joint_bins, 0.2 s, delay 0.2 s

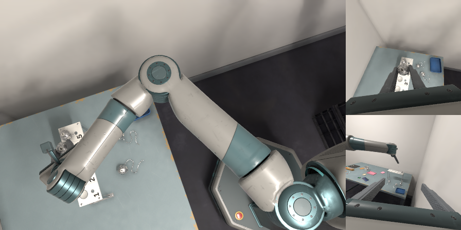R joints 61 21 -29 76 -68 85 -53, 685 -30 524, -14 95 -27, 99 14 -1, 128. L joints 89 16 91 104 -57 -98 -104, 474 731 369, 53 14 -84, 25 -97 0, 39. Torso joints 886. Camera 232 466 1349, 20 -9 -98, -42 -91 0

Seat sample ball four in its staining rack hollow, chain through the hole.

128 128 128 128 128 128 128 255 127 129 129 129 129 127 126 67 128
